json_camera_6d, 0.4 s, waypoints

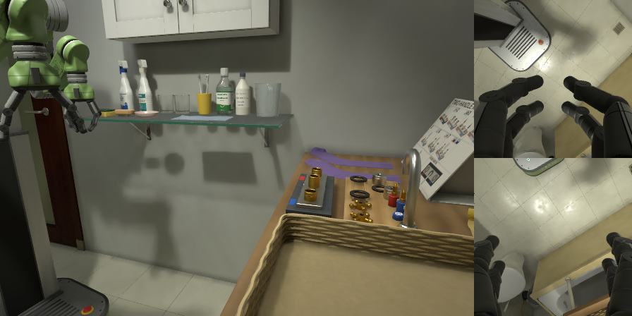R -432 -61 664, 2 97 26, 80 -17 57, 126, tips 18 -74 147, 18 74 147, -18 74 147, -18 -74 147. L -534 -108 1033, 1 96 26, 96 -9 27, 24, tips 18 20 147, 18 -20 147, -18 -20 147, -18 20 147. Base. Camera 345, -1 -97 -26
{"right": {"position": [-0.432, -0.061, 0.664], "rotation": [-0.596, -0.194, 0.779, 0.803, -0.169, 0.572], "gripper": 0.126, "thumb": [0.018, -0.074, 0.147], "index": [0.018, 0.074, 0.147], "middle": [-0.018, 0.074, 0.147], "ring": [-0.018, -0.074, 0.147]}, "left": {"position": [-0.534, -0.108, 1.033], "rotation": [-0.287, -0.249, 0.925, 0.958, -0.086, 0.274], "gripper": 0.024, "thumb": [0.018, 0.020, 0.147], "index": [0.018, -0.020, 0.147], "middle": [-0.018, -0.020, 0.147], "ring": [-0.018, 0.020, 0.147]}, "base": [0.000, 0.000, 0.000]}

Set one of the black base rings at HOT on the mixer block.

{"right": {"position": [-0.432, -0.062, 0.664], "rotation": [-0.598, -0.193, 0.778, 0.801, -0.169, 0.574], "gripper": 0.126, "thumb": [0.018, -0.074, 0.147], "index": [0.018, 0.074, 0.147], "middle": [-0.018, 0.074, 0.147], "ring": [-0.018, -0.074, 0.147]}, "left": {"position": [-0.534, -0.108, 1.034], "rotation": [-0.301, -0.244, 0.922, 0.954, -0.084, 0.289], "gripper": 0.025, "thumb": [0.018, 0.020, 0.147], "index": [0.018, -0.020, 0.147], "middle": [-0.018, -0.020, 0.147], "ring": [-0.018, 0.020, 0.147]}, "base": [0.075, -0.002, 0.063]}
